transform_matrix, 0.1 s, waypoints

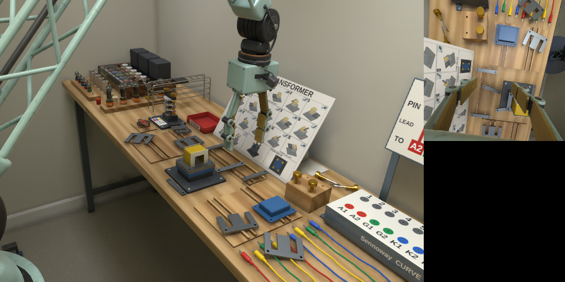R 770 257 143, -2 1 -100, -100 0 2, 106. Camera 104 -513 639, 52 73 -45, 83 -56 5
matrix: 0.000 -1.000 -0.016 0.770 -1.000 0.000 0.012 0.257 -0.012 0.016 -1.000 0.143; gripper: 0.106

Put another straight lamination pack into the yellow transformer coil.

matrix: -0.010 -1.000 0.000 0.803 -1.000 0.010 0.002 0.235 -0.002 0.000 -1.000 0.083
